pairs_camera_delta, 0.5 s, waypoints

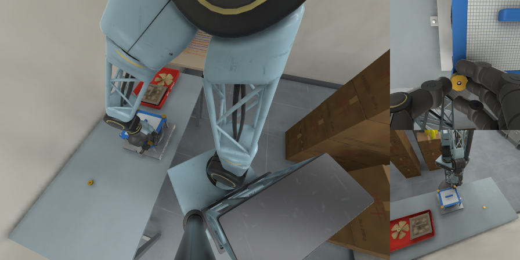R -241 71 686, 2 45 90, 35 -84 41, 19, tips 0 -16 173, 30 10 174, 0 26 179, -30 9 174. Camera 805, 0 -49 -87

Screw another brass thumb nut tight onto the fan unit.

position x=-3 y=-2 z=+2 rotation rx=+0.0 ry=+7.9 rz=+14.5 grip=-15 thumb thumb_x=+0 thumb_y=+15 thumb_z=-6 index index_x=+0 index_y=+0 index_z=+0 middle middle_x=+0 middle_y=-21 middle_z=-7 ring ring_x=+0 ring_y=+0 ring_z=+0
